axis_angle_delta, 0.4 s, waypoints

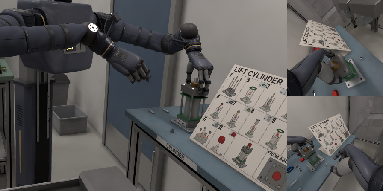R 496 -64 204, 12 69 -71, 99 -17 0, 12, tips 15 28 125, 15 66 126, 6 43 74, -10 40 66, -21 39 59. L 593 152 154, 0 0 -100, -87 49 0, 70, tips 16 -5 125, 23 -89 126, 6 -89 125, -9 -41 57, -21 -40 52. Base. Camera 1055 -956 427, -51 82 -26, 84 54 9

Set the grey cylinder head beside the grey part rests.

right position: -0.1 0.0 0.1; rotation: -0.02 -1.00 0.05 0.1; gripper: 1.2; thumb: 0.0 0.0 0.0; index: 0.0 0.1 0.0; middle: 0.0 0.0 -0.1; ring: 0.0 0.0 -0.1; little: 0.0 0.0 0.0
left position: 0.0 0.0 4.7; rotation: -0.12 -0.88 0.45 0.2; gripper: 5.5; thumb: 0.2 -4.2 -0.8; index: -0.1 2.3 -0.2; middle: 0.0 2.2 -0.4; ring: 0.0 0.0 0.0; little: 0.0 -0.2 -0.2
base: 0.0 0.0 0.0
